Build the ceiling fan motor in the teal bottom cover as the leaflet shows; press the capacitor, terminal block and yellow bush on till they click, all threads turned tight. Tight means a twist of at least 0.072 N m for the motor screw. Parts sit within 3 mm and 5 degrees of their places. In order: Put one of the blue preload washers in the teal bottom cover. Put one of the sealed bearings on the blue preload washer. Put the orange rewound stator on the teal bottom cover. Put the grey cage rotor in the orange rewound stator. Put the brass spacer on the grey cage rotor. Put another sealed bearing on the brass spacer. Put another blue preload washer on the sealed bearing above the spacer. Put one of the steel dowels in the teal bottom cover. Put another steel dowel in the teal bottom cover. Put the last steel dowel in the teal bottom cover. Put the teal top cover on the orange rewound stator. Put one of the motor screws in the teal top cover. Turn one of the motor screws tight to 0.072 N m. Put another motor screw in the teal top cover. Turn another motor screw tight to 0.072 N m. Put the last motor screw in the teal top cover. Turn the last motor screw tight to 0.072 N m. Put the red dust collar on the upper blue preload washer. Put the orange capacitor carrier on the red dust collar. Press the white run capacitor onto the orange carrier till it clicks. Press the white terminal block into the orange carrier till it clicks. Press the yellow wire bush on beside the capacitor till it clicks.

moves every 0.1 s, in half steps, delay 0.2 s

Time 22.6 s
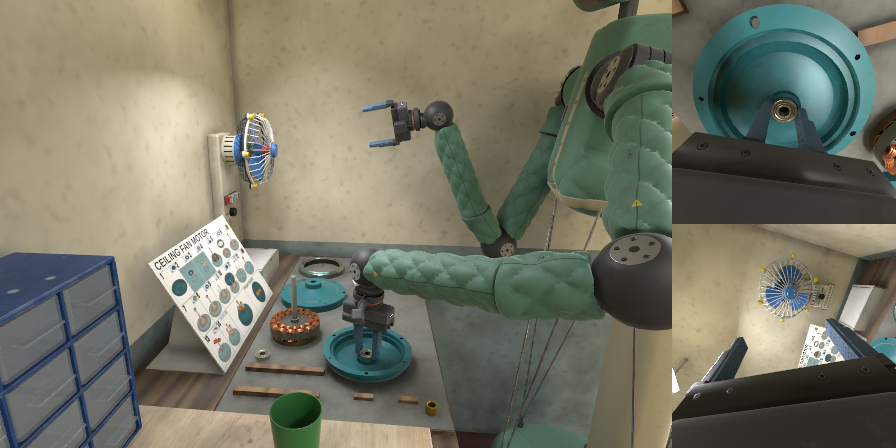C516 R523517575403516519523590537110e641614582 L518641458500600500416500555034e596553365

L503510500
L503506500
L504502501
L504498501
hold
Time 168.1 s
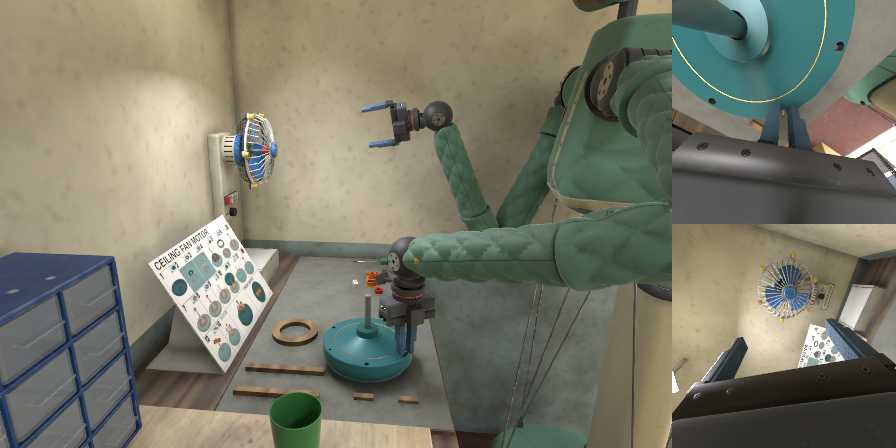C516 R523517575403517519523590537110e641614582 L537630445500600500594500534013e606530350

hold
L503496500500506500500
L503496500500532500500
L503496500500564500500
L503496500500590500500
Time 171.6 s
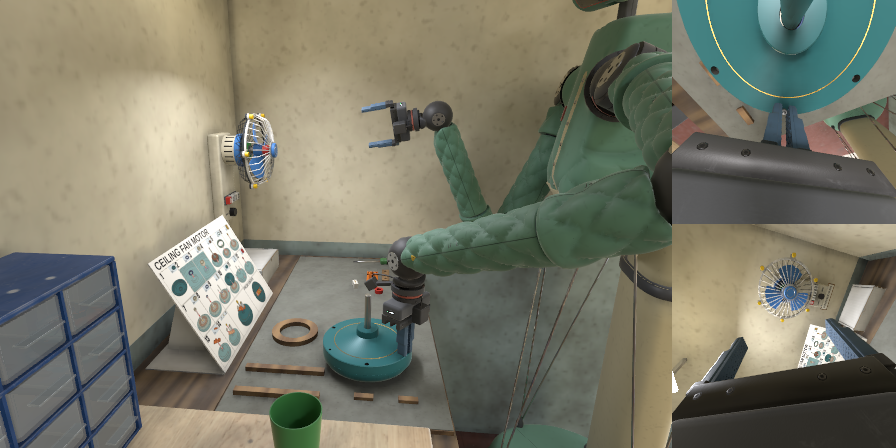C516 R523517575403517519523590537110e641614582 L537630445500600500576500565008e598519350

hold
L504494501500500500510
L504494501500500500505
hold
hold
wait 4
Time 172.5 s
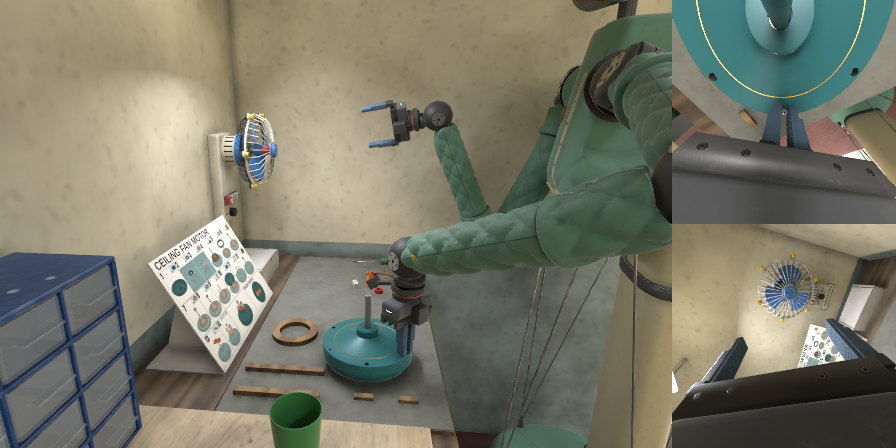C516 R523517575403516519523590537110e641614582 L537630445500600500577500564013e598519350

L500498500500482500500
L501498501500452500500
L501498501500422500500
L504496501500400500500
L501496501500388500500
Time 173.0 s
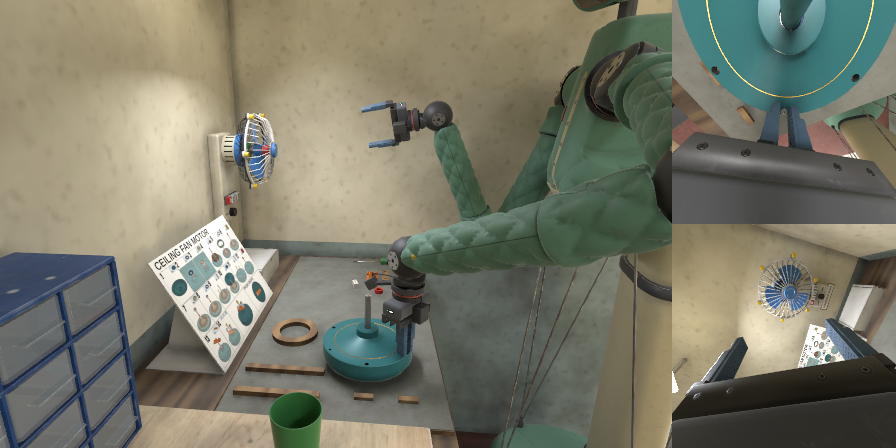C516 R523517575403517519523590537110e641614582 L537630445500600500561500579013e599519350

L504496501500386500500e496506504
L501496501500384500500
L501496501500384500500
L504498501499382499500
L501496501500384500500
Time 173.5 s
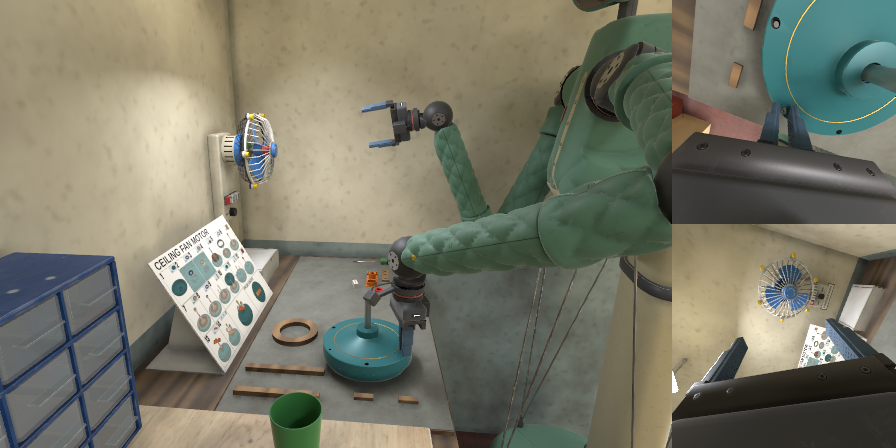C516 R523517575403516519523590537110e641614582 L537630445500600500467500594013e599520350

L501496501500384500500
L503496500500384500500
L504496501500384500500
L503498503500384500500
L501498501500384500500
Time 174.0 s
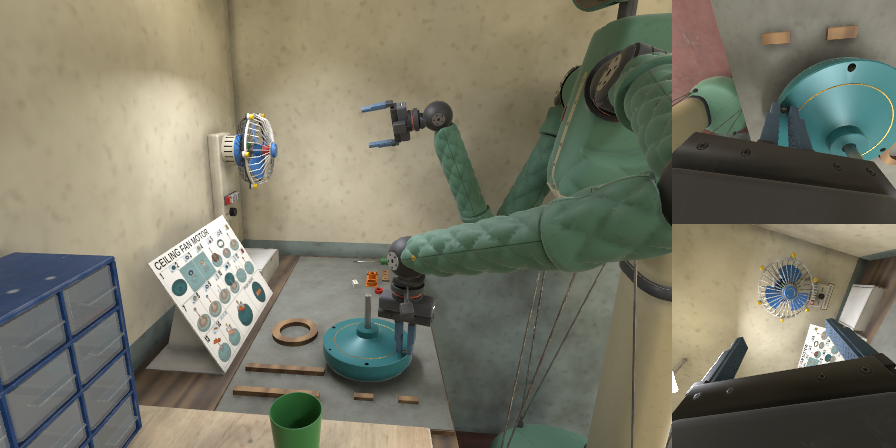C516 R523517575403516519523590537110e641614582 L537630445500600500402500520013e600521350

L501498501500384500500
L503496500500384500500
L504496501500384500500
L503496500500384500500e499510504
L501496501500386500500
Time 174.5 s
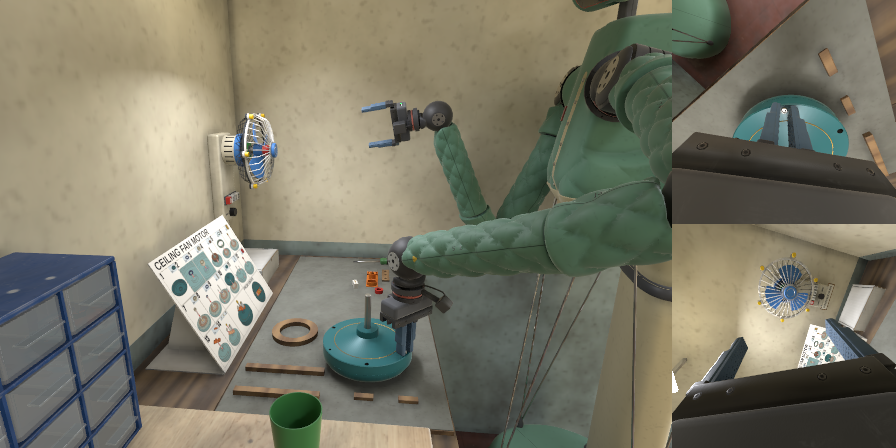C516 R523517575403517519523590537110e641614582 L537630445500600501425500434013e602523349

L501496501500384500500
L504498501500384500500
L501498501500384500500
L503498500500382500500
L501496501500384500500
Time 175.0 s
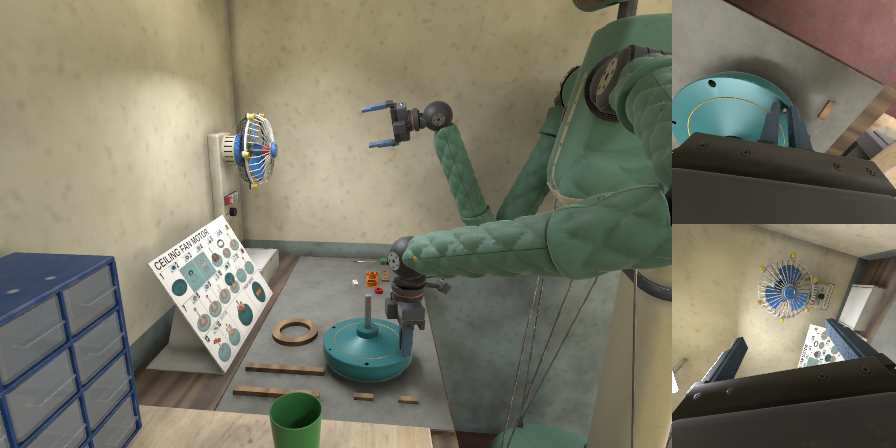C516 R523517575403517519523590537110e641614582 L537630445499600500517500402013e603524349

L504496501500386500500
L501496501500384500500
L503496500500386500500e503514503
L504496501500390500500
L503496503500402500500
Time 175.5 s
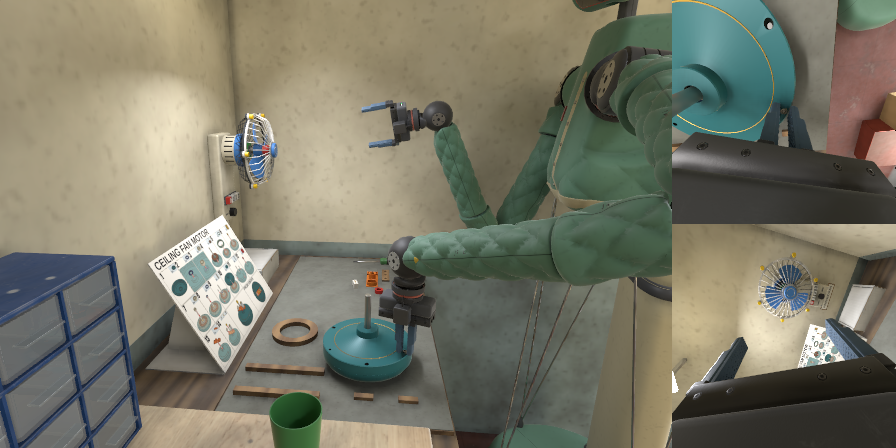C516 R523517575403516519523590537110e641614582 L537630445500600500596500474013e605528349

L503498503500432500500
L501498501500466500500
hold
L503496500
hold
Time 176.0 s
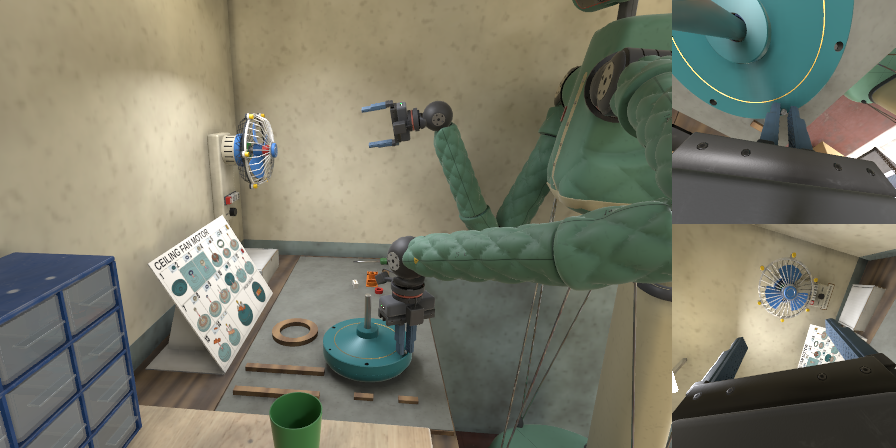C516 R523517575403517519523590537110e640614582 L537630445500600500594500534013e606530350

hold
L503498500500500500487
hold
hold
hold
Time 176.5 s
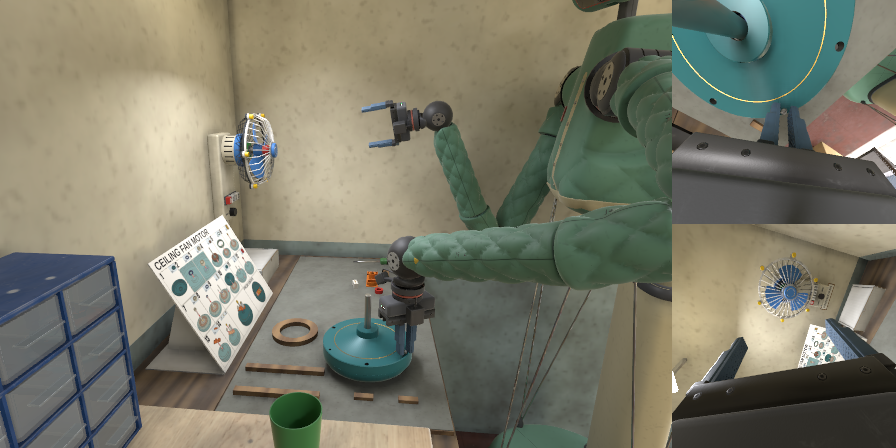C516 R523517575403516519523590537110e640614582 L537630445500600500594500533008e606529349

L501496501499504501500
L501496501499532501500
L501496501500564500500
L501496501500590500500
L501496501500608500500
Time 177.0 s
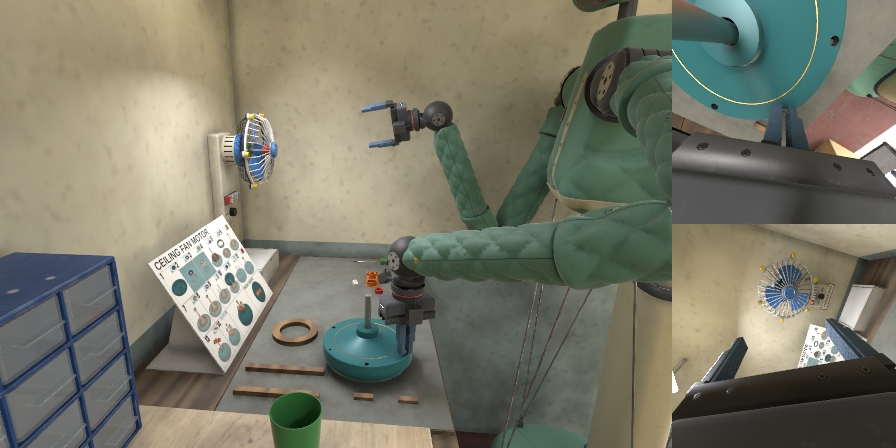C516 R523517575403517519523590537110e640614582 L537630445500600500599500512007e605529349

L501496501500614500500
L501496501500614500500
L501496501501614501500
L501496501501618501500
L501496501500616500500
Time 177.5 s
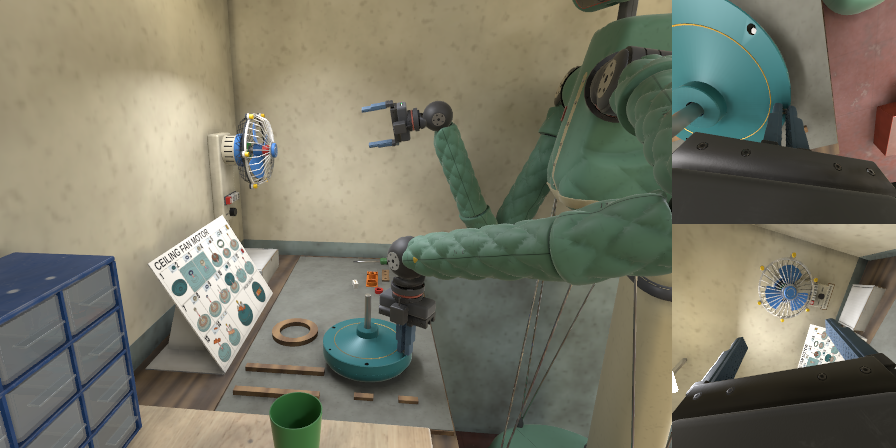C516 R523517575403517519523590537110e640614582 L537630445500600500564500424007e604526349

L501496501499616501500
L501496501500618503500
L501496501501616501500e490494504
L501496501500616500500
L503496503500616500500
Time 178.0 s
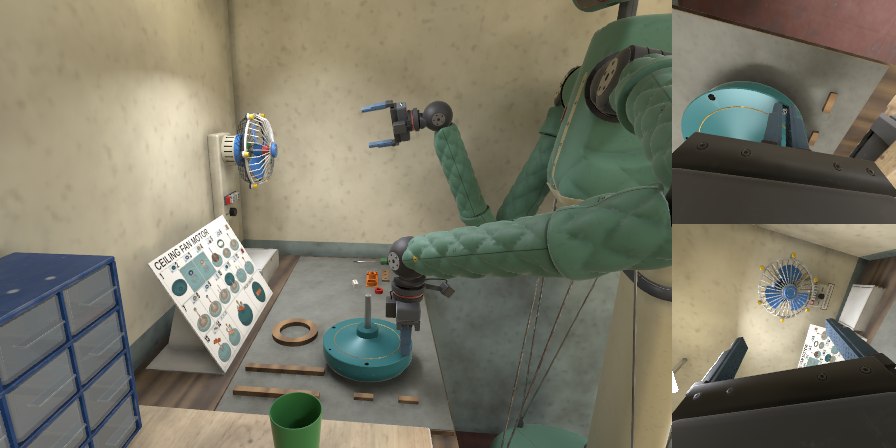C516 R523517575403517519523590537110e640614582 L537630445500600500478500402007e602524349

L503496503500616500500
L503496503501618501500
L503496503501616501500
L503496503500614500500
L503496503500614500500
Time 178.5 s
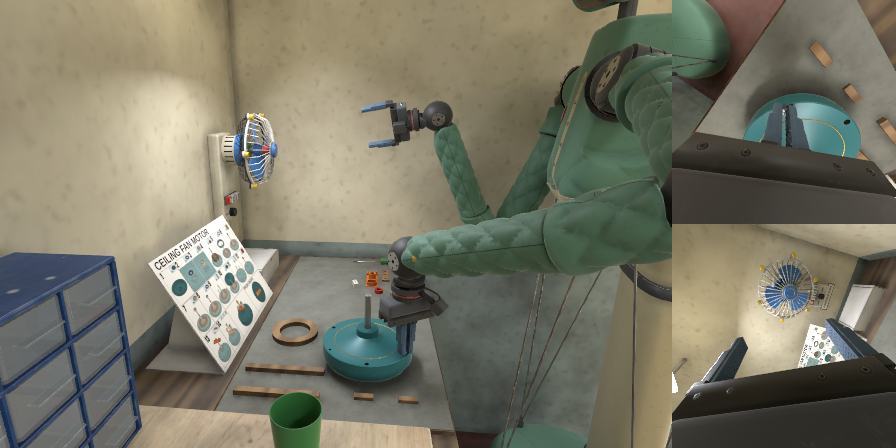C516 R523517575403516519523590537110e641614582 L537630444500600501402500480007e601522349

L503496503500616500500
L503496503501616501500
L503496503501616501500
L503496503501616501500
L503496503500616500500
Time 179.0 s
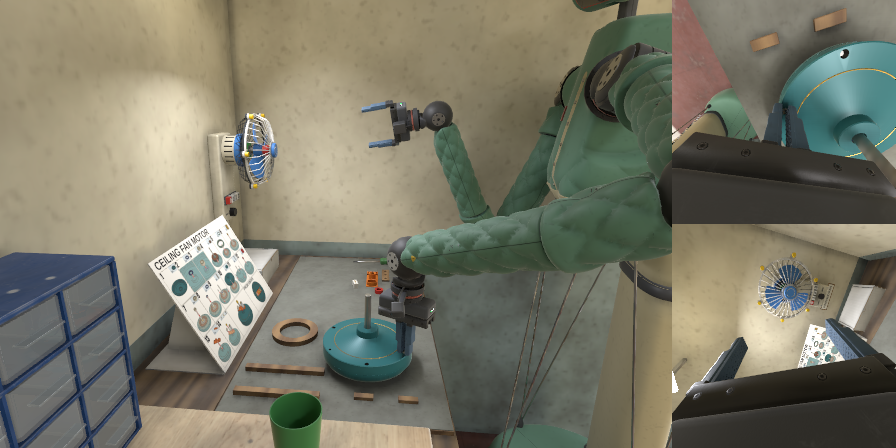C516 R523517575403516519523590537110e641614582 L537630444500600500432500573007e600521350

L503496503500616500500
L503496503500616500500e487494504
L503496503501616501500
L503496503501612501500
L503496503500600500500
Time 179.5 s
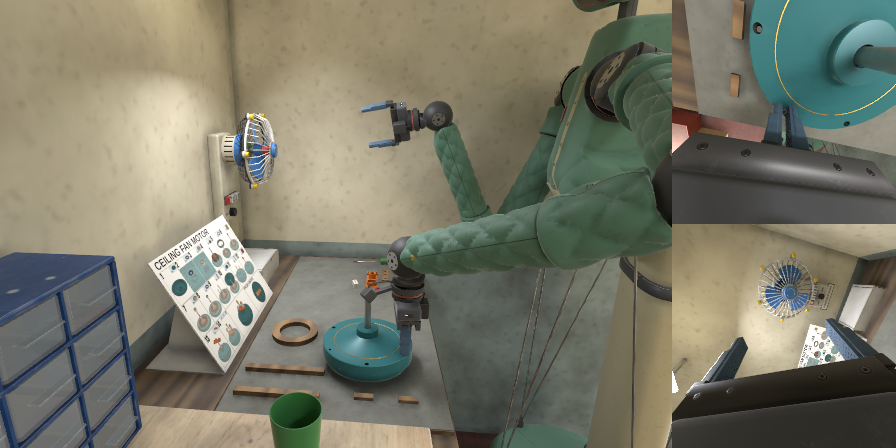C516 R523517575403517519523590537110e640615582 L537630445500600500528500596007e598519350

L503496503500584500500
L503496503500550500500
L503496503500520500500
hold
hold
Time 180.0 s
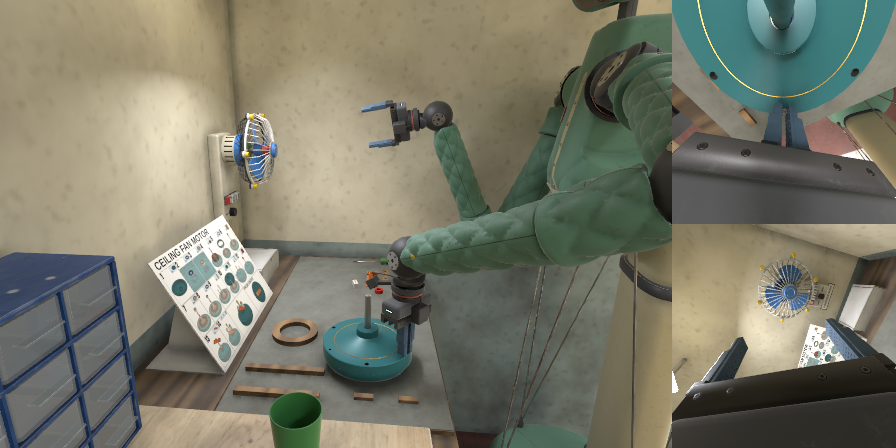C516 R523517575403517519523590537110e640614582 L537630445500600499577500564007e598518350

L503496503500498500510
L503496503500498500506
hold
hold
L503496500500494500500
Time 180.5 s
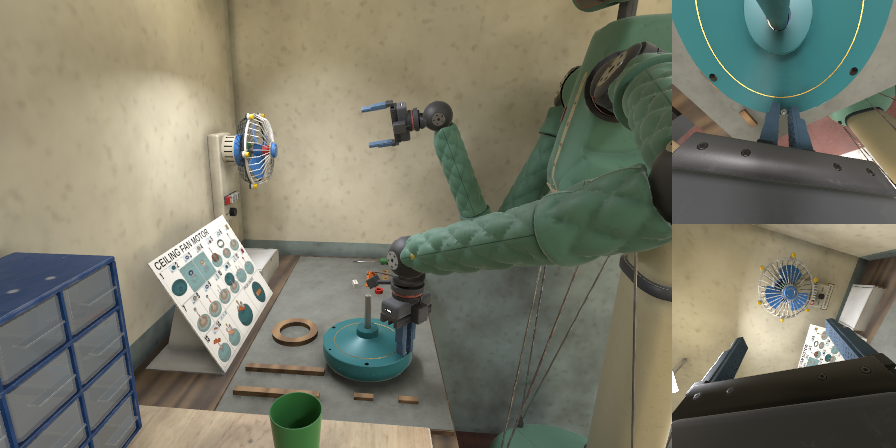C516 R523517575403516519523590537110e640614582 L537630445500600499577500563013e597518350

L501496499500468500500
L503498500500436500500
L503498500500408500500
L504496501500394500500
L501496501500386500500
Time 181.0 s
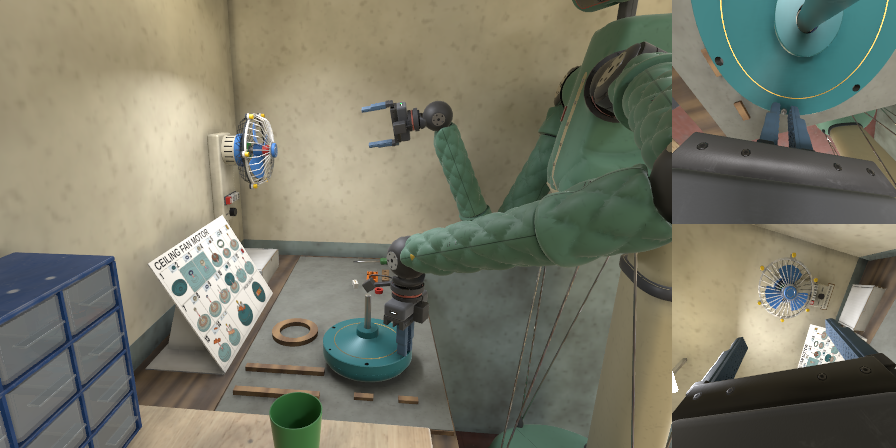C516 R523517575403517519523590537110e640614582 L537630445501600500555500584013e598519350

L504498501500382500500
L501496501499384501500
L503496500499386501500
L501496501500386500500
L501496501500384500500
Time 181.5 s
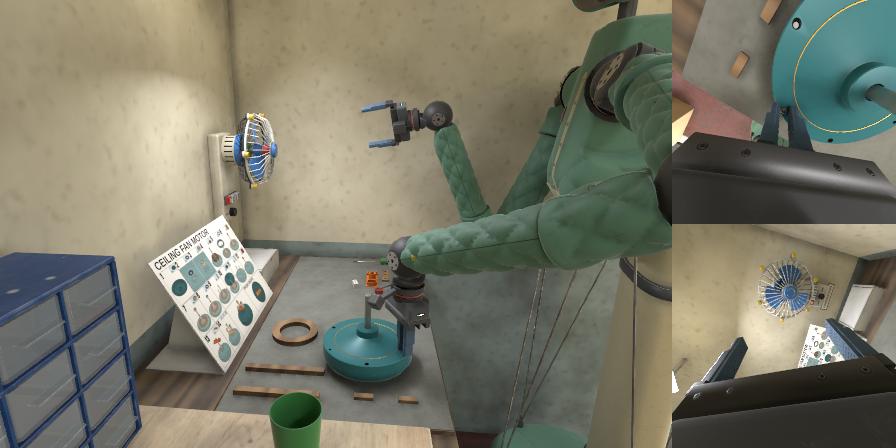C516 R523517575403516519523590537110e640614582 L537630445500600500458500591013e599520350

L503498503500382500500
L504498501500382500500
L503496500500382500500
L501496501500384500500
L501496501500386500500
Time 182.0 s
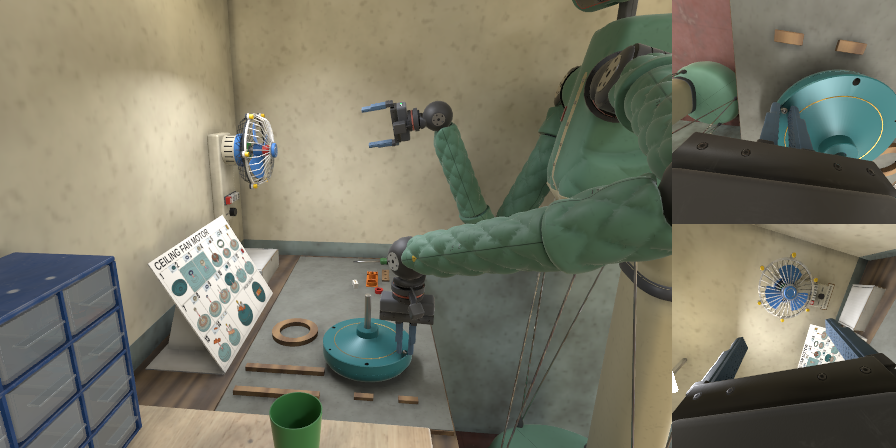C516 R523517575403517519523590537110e640614582 L537630445500600501400500500013e601522349

L504498501500384500500
L503496500500386500500e499508504
L504498501500382500500
L501496501500384500500
L503498503500384500500
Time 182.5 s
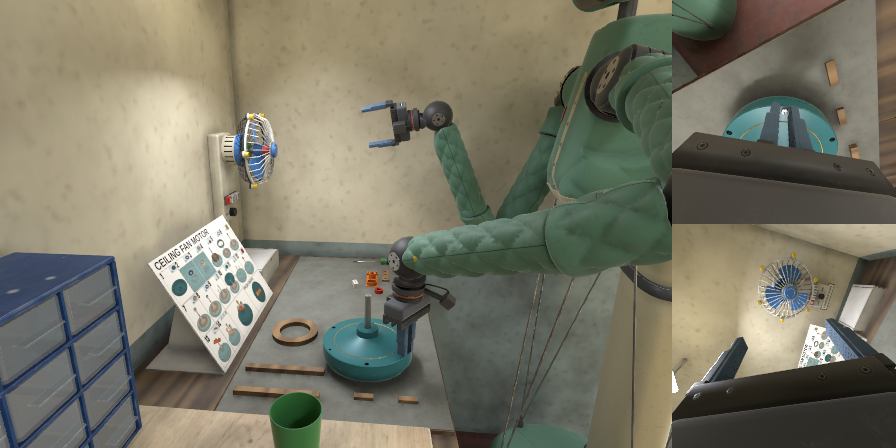C516 R523517575403516519523590537110e641614582 L537630445500600500447500415013e602523349

L501496501500386500500
L501496501500386500500
L503496500500382500500
L503498500500384500500
L503498500500384500500
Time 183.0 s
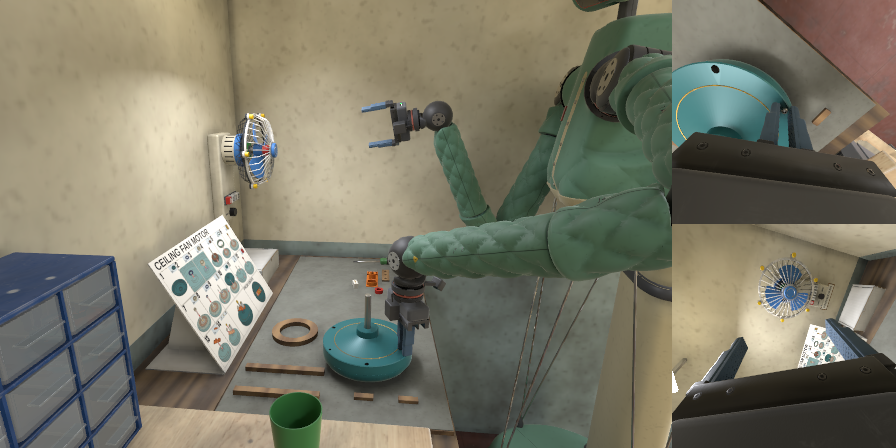C516 R523517575403517519523590537110e641614582 L537630445500600500545500411013e603525349

L501496501500384500500e500516506
L504496501500386500500
L503496503500384500500
L504498501500396500500
L501498501500414500500
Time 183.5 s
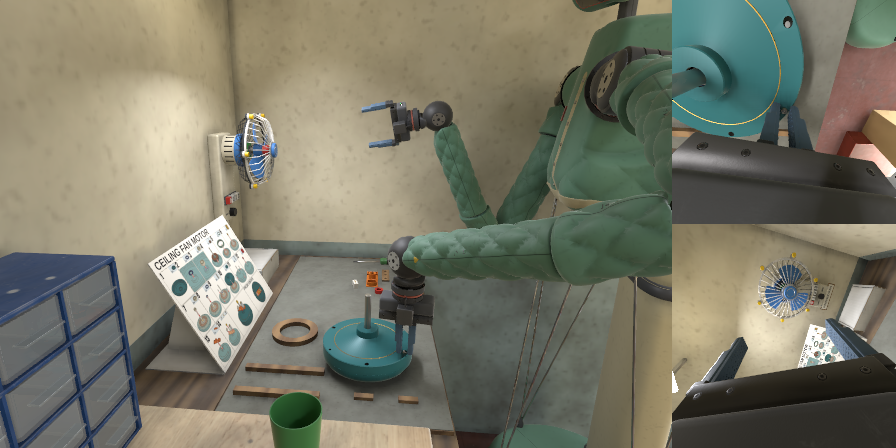C516 R523517575403517519523590537110e641614582 L537630445500600500600500492013e605528349

L503496500500450500500
L501496501500482500500
hold
hold
L503496500500500500487
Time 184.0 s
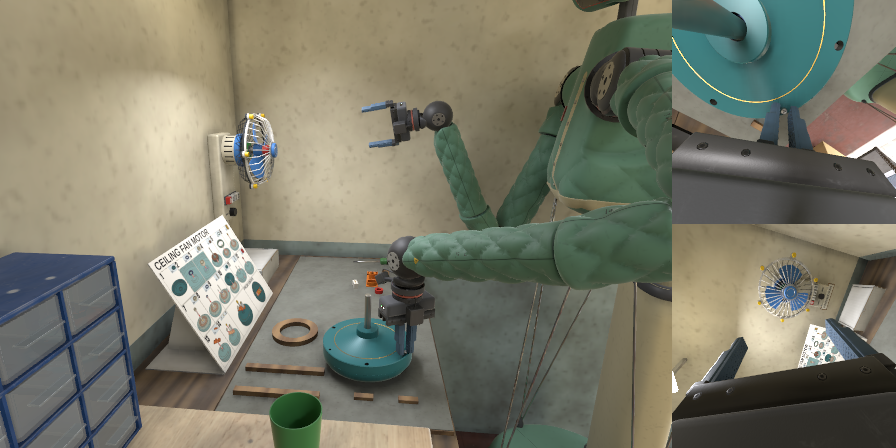C516 R523517575403516519523590537110e641614582 L537630445500600500595500532013e606529349

hold
hold
hold
L501496501499500501500
hold
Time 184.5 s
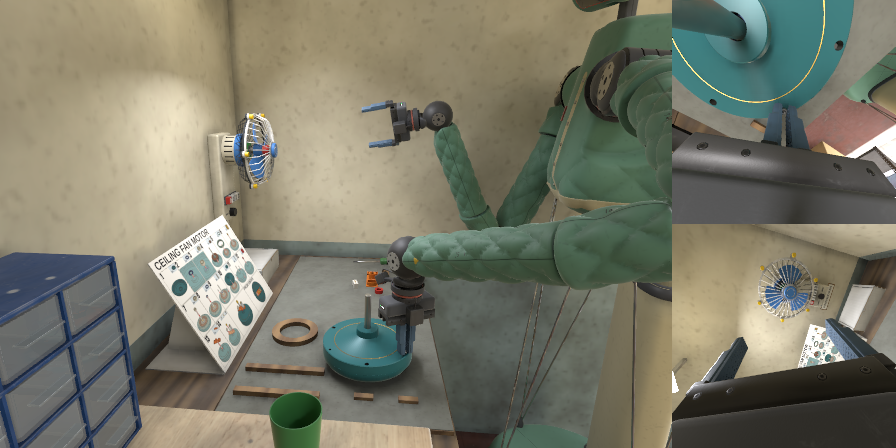C516 R523517575403516519523590537110e641614582 L537630445500600500595499532007e606529349

L501496501500506500500
L501496501500532500500
L501496501500562500500
L501496501500592500500
L501496501501608501500
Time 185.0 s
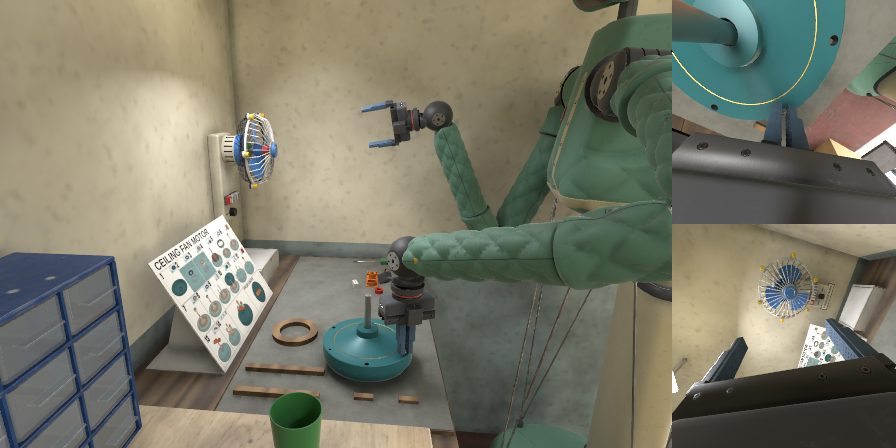C516 R523517575403516519523590537110e641614582 L537630445501600500599500511007e605529350

L501496501501614501500
L501496501500618503500
L501496501499616501500
L501496501500616500500
L501496501500616500500
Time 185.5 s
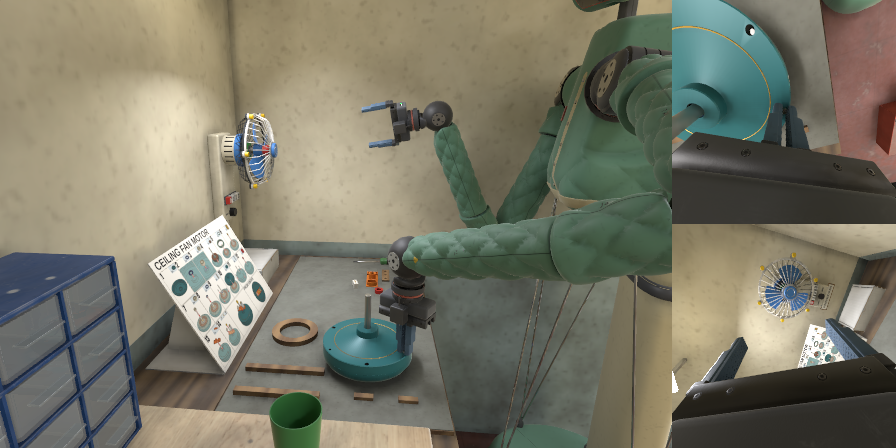C516 R523517575403516519523590537110e641614582 L537630445500600500571500430007e604527349

L501496501501614501500
L501496501501614501500e490490501
L501496501500616500500
L501496501500616500500
L503496503501616501500
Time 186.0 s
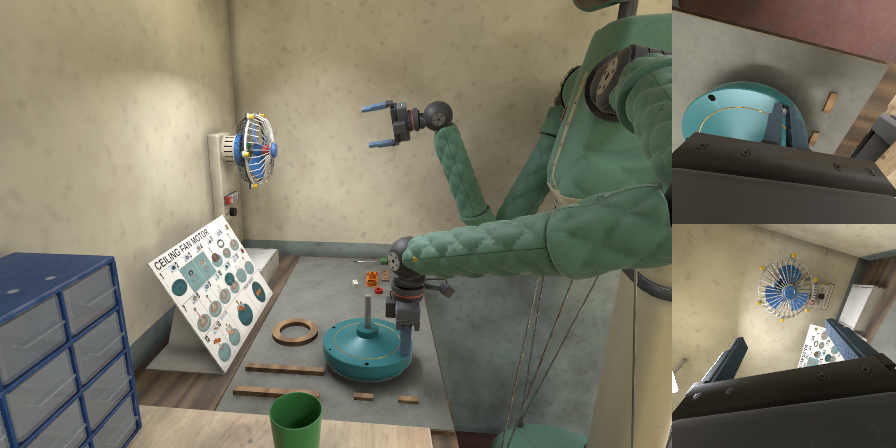C516 R523517575403516519523590537110e641614582 L537630445500600500467500406007e602523350

L503496503501616501500
L503496503501616501500
L503496503500614500500
L503496503500616500500
L503496503500616500500
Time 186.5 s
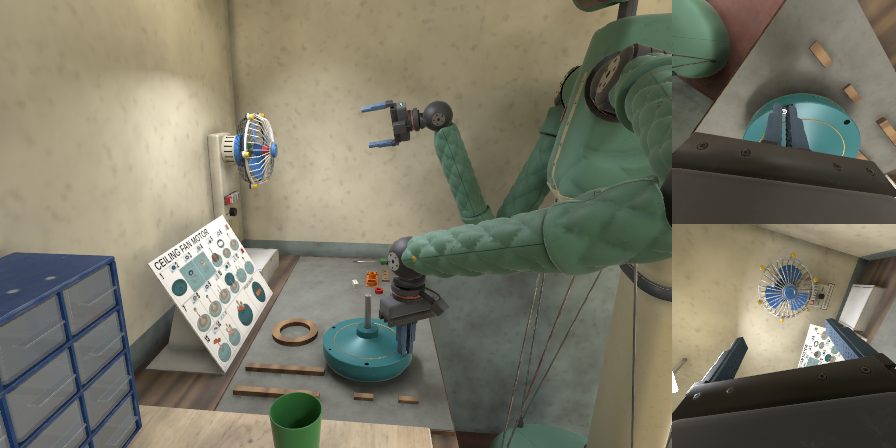C516 R523517575403517519523590537110e641614582 L537630444500600500405500469007e601522350

L503496503500616500500
L503496503500616500500
L503496503500614500500
L503496503500616500500
L503496503500618500500
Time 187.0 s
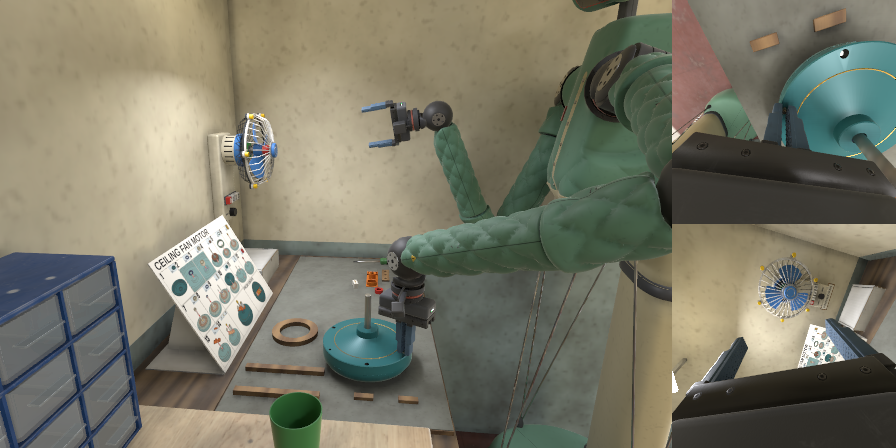C516 R523517575403517519523590537110e641614582 L537630444500600500431500573007e600521350

L503496503500614500500
L503496503501616499500
L503496503501618499500
L503496503500614500500
L503496503501604501500
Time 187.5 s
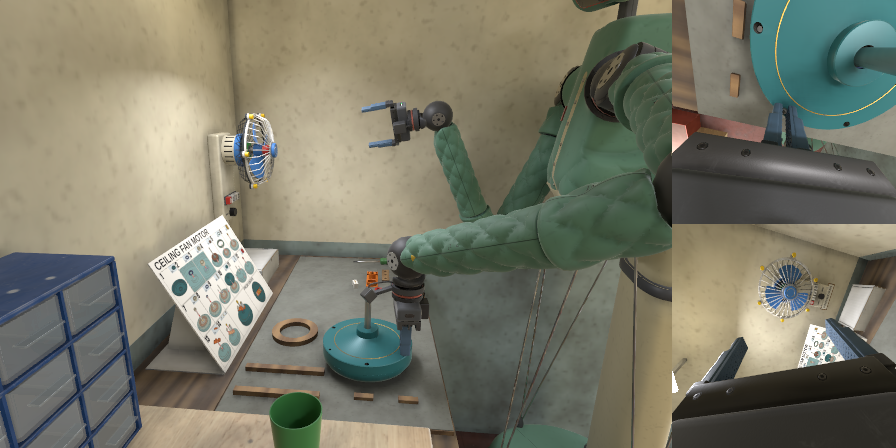C516 R523517575403517519523590537110e641614582 L537630445501600500527500596007e599520350

L503496503501586501500
L503496503500552500500
L503496503500520500500
hold
hold
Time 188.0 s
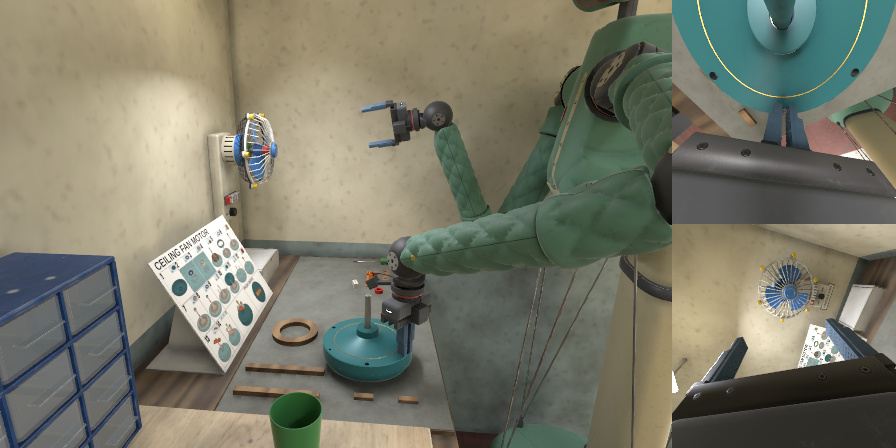C516 R523517575403517519523590537110e641614582 L537630445500600499577500563008e598519350

L503496503500498500510
L503496503500498500505
hold
hold
L503496500
hold
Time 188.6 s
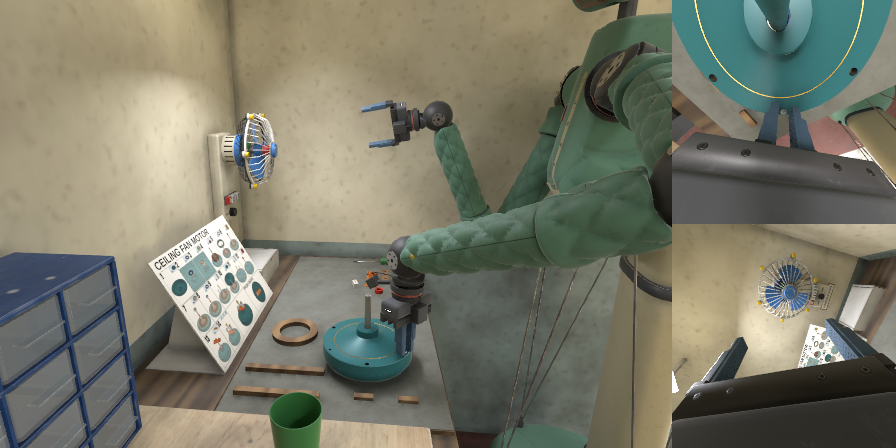C516 R523517575403517519523590537110e641614582 L537630445500600499577500563013e598519350

L503496500501494501500
L503498500500468500500e494500503
L503498500500436500500
L501496501500410500500
L504496501500394500500
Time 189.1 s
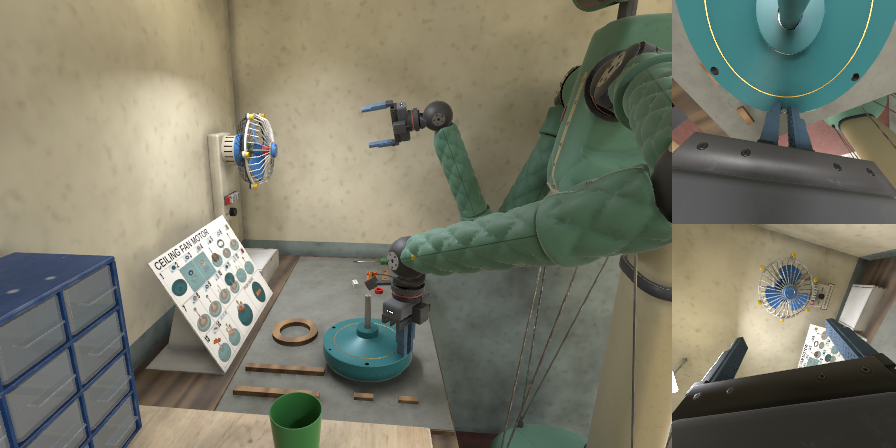C516 R523517575403516519523590537110e641614582 L537630445501600500567500574013e598519350

L504496501500388500500
L504498501500384500500
L501496501500386500500
L501496501499386499500
L501496501500386500500
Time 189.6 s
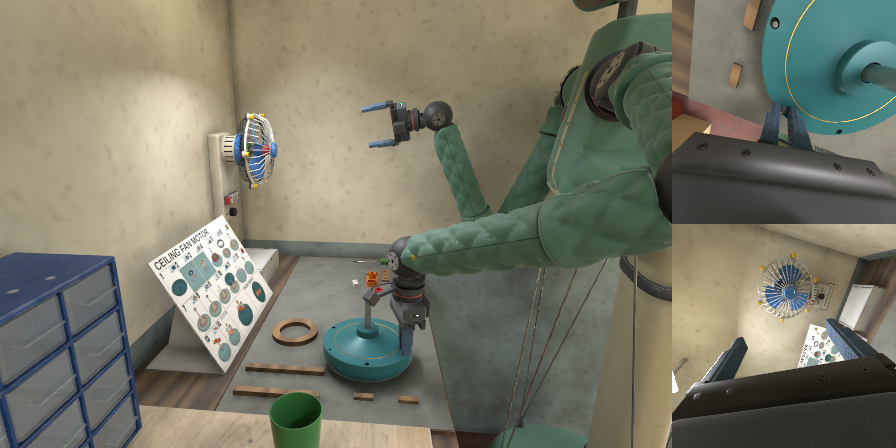C516 R523517575403516519523590537110e641614582 L537630445500600501468500595013e599520350

L501498501500384500500
L503498500500384500500
L504496501499384499500
L504496501499384499500
L501496501499386501500
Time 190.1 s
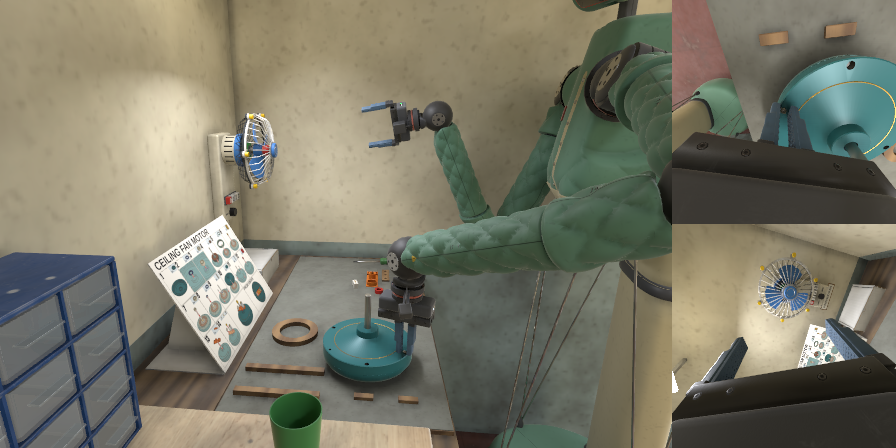C516 R523517575403517519523590537110e641614582 L537630445500600501403500523013e600521350

L501498501499384501500
L503498503500386500500e497508503
L501496501500386500500
L501496501500386500500
L504496501500384500500
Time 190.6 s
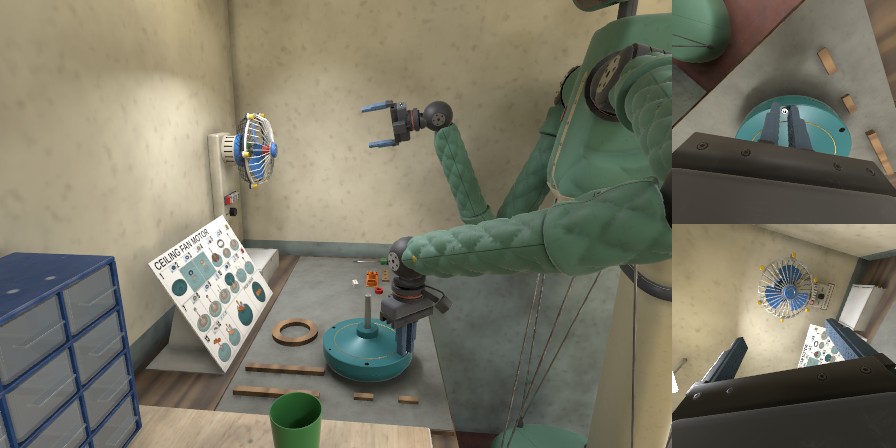C516 R523517575403517519523590537110e641614582 L537630445500600500429500430013e601522350

L503496500500384500500
L503496500500384500500
L501498501500386500500
L501498501500400500500
L503498500500418500500
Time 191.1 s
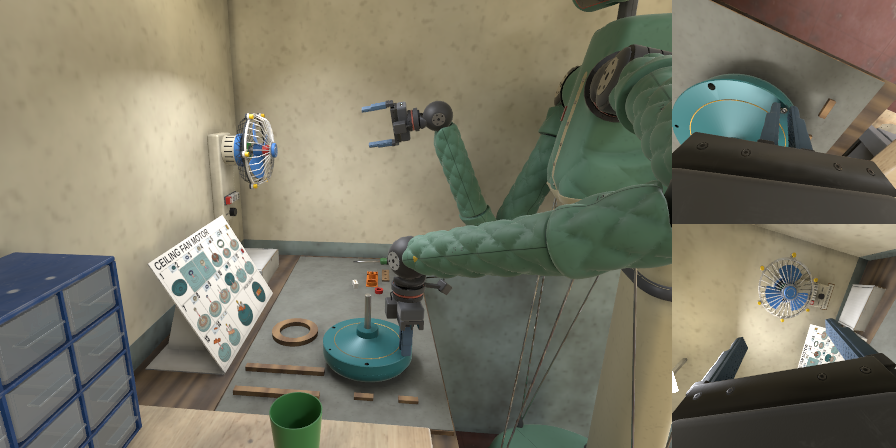C516 R523517575403516519523590537110e641614582 L537630445500600500523500403013e602525349

L503496500500450500500
hold
L503496503500496500500
hold
hold
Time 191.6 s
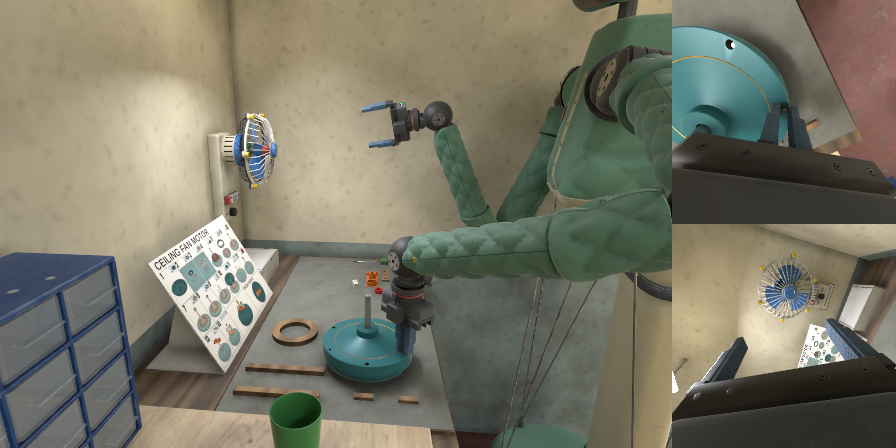C516 R523517575403517519523590537110e641614582 L537630445500600500558500419013e603525349

L503496500499502501487
hold
L503498500500500500500
hold
L501498501500504500500
L501498501500532500500
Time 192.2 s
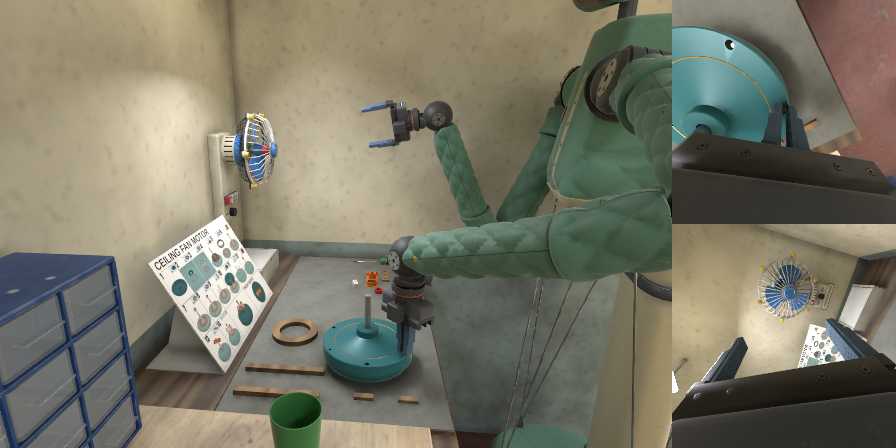C516 R523517575403516519523590537110e641614582 L537630445500600500558500419008e603526349

L501498501500562500500
L501498501500588500500
L501498501500604503500
L501498501501612501500
L501498501500614500500
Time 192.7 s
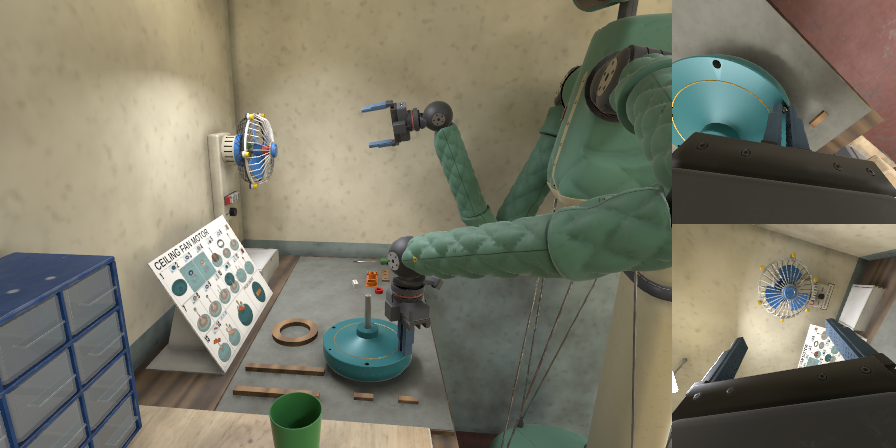C516 R523517575403516519523590537110e641614582 L537630445500600500516500401008e602524349

L501498501500612500500
L503498503500614503500
L503496503500612503500
L503496503500612500500
L503496503500610500500
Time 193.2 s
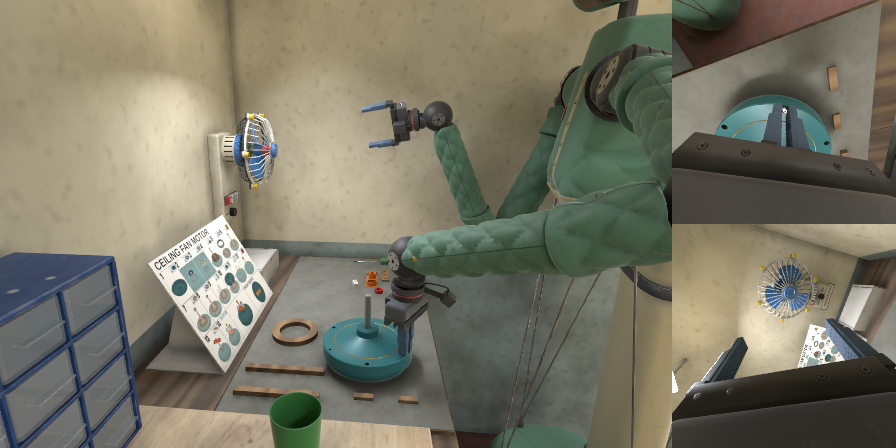C516 R523517575403517519523590537110e641614582 L537630445500600500425500434008e601523349

L503496503500612500500
L503496503500614500500
L503496503500612500500
L503496503501612501500e489496506
L503496503501612501500
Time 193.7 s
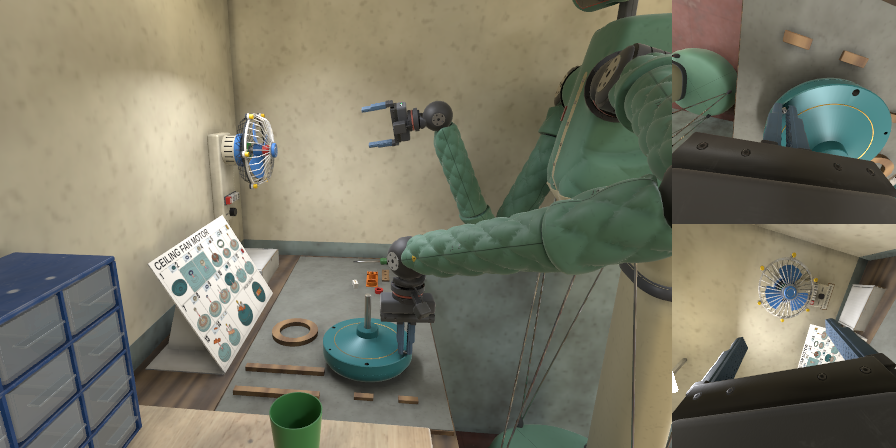C516 R523517575403516519523590537110e641614582 L537630445501600500403501526008e600522350

L501496501500600500500
L501496501500580500500
L501496501500548500500
L501496501501522501500
hold
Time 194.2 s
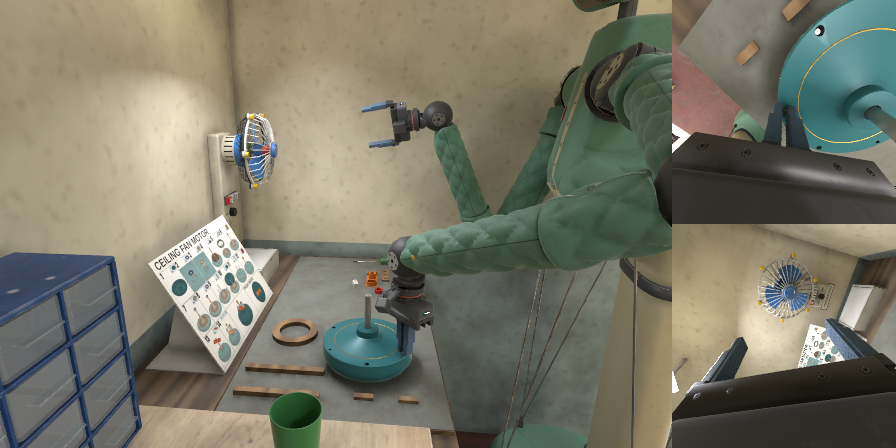C516 R523517575403517519523590537110e641614582 L537630445501600500455500589008e599520350

hold
L501496501499532501500
L501496501500566500500
L501496501500586500500
L501496501501582501500
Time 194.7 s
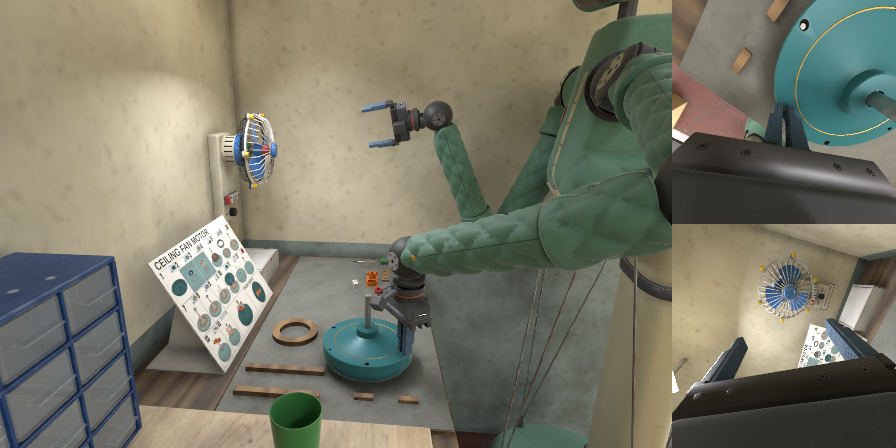C516 R523517575403517519523590537110e641614582 L537630445500600500472500596007e599520350

L500496503500554503500
hold
L501496501500504500500
hold
hold
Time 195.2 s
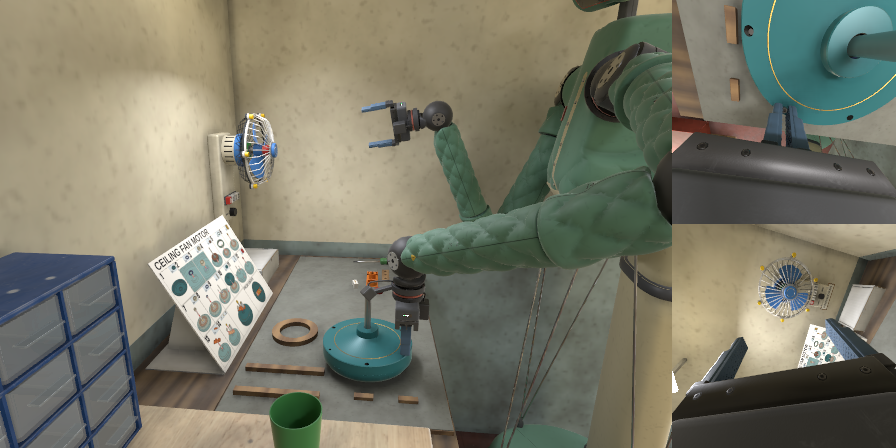C516 R523517575403517519523590537110e641614582 L537630445501600500518500598007e598519350

L501496501500500500510
L501496501500500500509
hold
hold
hold
hold
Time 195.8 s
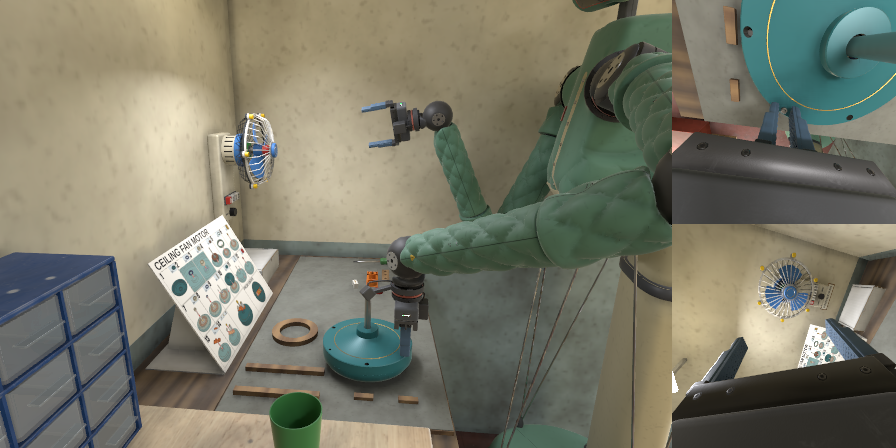C516 R523517575403517519523590537110e641614582 L537630445501600500518500598016e598519350

L504492504
L504486510
L505482523
L507480538
L511480557500498500500
L515482575
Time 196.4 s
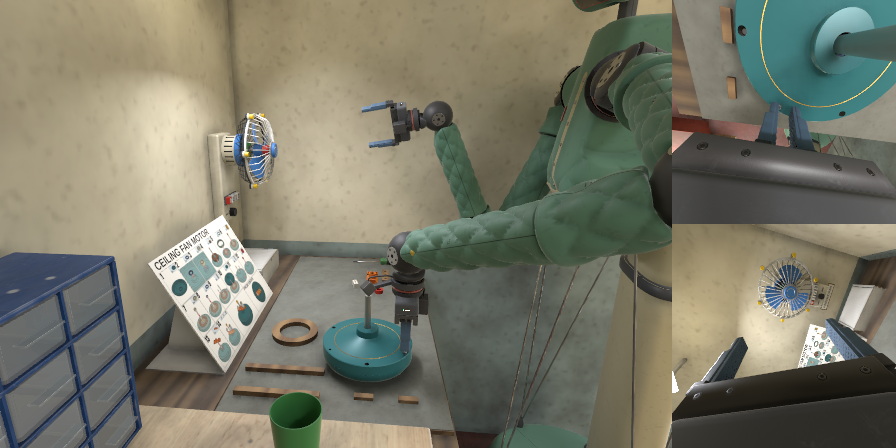C516 R523517575403516519523590537110e641614582 L537628448501600500518500598016e598520350

L517488595500498500500
L519494608
L520498615500496500500
L520502615e451580567
L520502615
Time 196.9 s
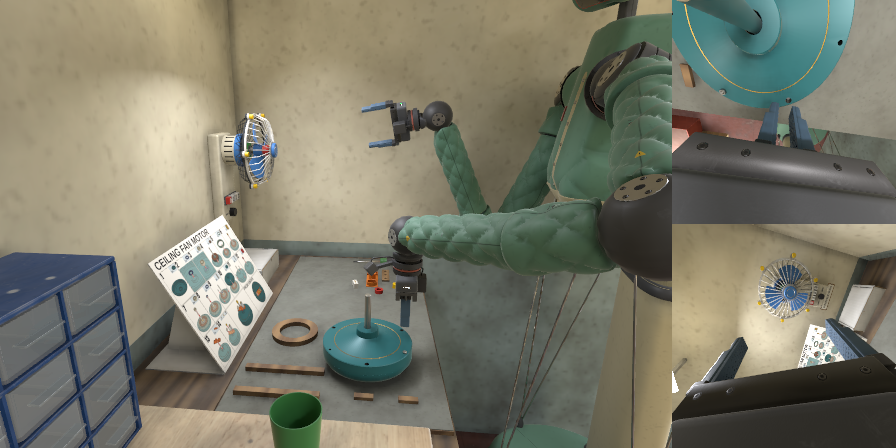C516 R523517575403517519523590537110e641614582 L541625470501600500516500599016e591533358

L520502618499498501500
L520502615500496500500
L520502615501496501500
L520502615
L520504615500498500500
